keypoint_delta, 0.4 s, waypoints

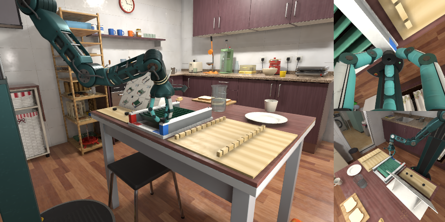R -21 233 748, 0 100 -1, -40 -1 -92, 29, tips 0 -23 153, 19 11 153, -20 11 153. Base. Camera 322, -1 26 97, 100 2 0

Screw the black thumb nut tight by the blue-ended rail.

R500500499490501485512501518t500507498i491495497m509495497 B500500500
